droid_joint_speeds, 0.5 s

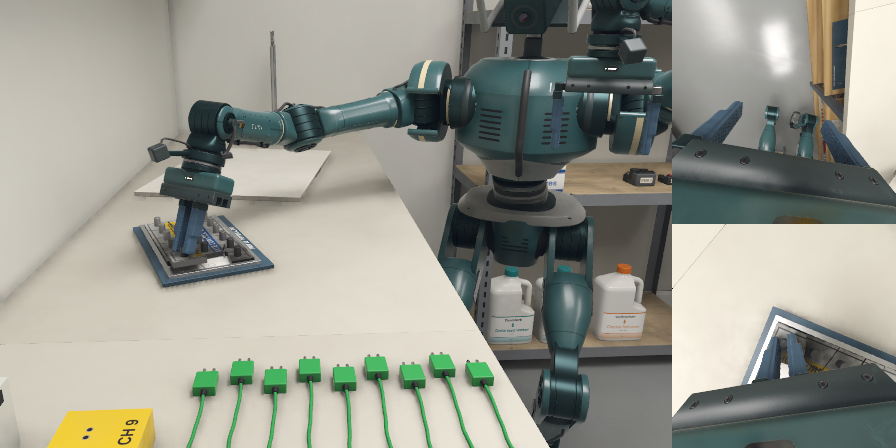R joints 78 45 -56 48 -117 78 7, 658 -474 50, 41 -7 -91, -15 -99 0, 11. L joints 126 27 -105 81 -59 97 -128, 481 129 226, 0 0 -100, 0 -100 0, 110. Torso joints 246. Base. Camera 1433 73 391, -89 -33 -31, -35 94 0

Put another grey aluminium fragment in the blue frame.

[-0.03, -0.01, -0.01, -0.04, 0.00, -0.03, -0.02, 1.00, 0.00, 0.00, 0.00, 0.00, 0.00, 0.00, 0.00, 0.00, 0.000, 0.000, 0.000, 0.000]
